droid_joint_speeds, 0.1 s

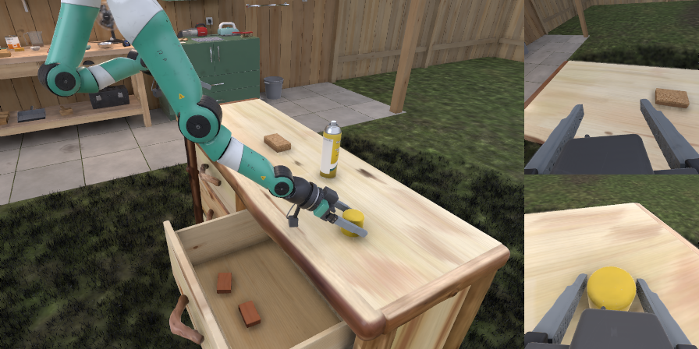R joints 26 15 40 -1 2 2, 443 -415 942, 76 -37 -54, -44 -90 0, 69. L joints 17 -39 140 0 -40 -1, 273 284 1157, 84 26 -48, 29 -96 0, 80. Torso joints 521. Base. Camera -100 -913 1495, 40 76 -51, 88 -47 0

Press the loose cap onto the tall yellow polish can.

[0.00, 0.00, -0.02, -0.03, 0.02, 0.03, 0.14, 0.02, -0.01, 0.00, 0.03, 0.00, -0.03, 0.00, 0.000, 0.000, 0.000, 0.00]
